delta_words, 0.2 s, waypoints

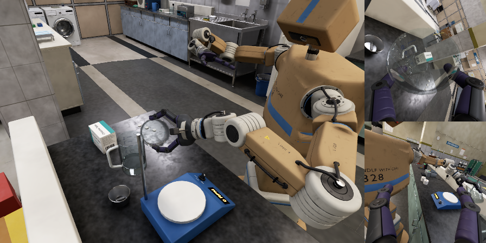R 160 321 932, 36 7 -93, -90 -23 -37, 126, tips 0 -74 146, 0 74 147. L -83 416 571, -85 36 38, -11 -84 53, 74, tips 0 46 145, 0 -45 146. Camera 659, 1 55 84, 100 -1 0

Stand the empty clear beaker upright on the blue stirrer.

R away 1 tipaway 0 L right 30 down 10 near 20 tipnear 14 cw 10 tipleft 1 close 13t500468494i500543489
